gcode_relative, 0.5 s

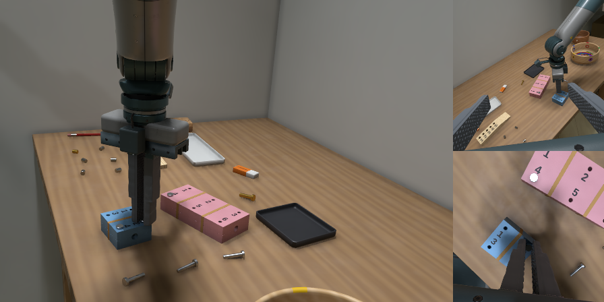R 553 -470 44, 0 0 -100, 0 -100 0, 11. L 602 -125 414, 20 -86 -47, -98 -19 -7, 128. Camera 11 -798 392, 89 32 -34, 36 -93 7

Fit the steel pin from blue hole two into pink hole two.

T1 G91 G1 X0.0 Y1.2 Z18.3 A-1.1 B0.0 C0.0 S0.0
T2 G91 G1 X0.2 Y-0.2 Z-0.1
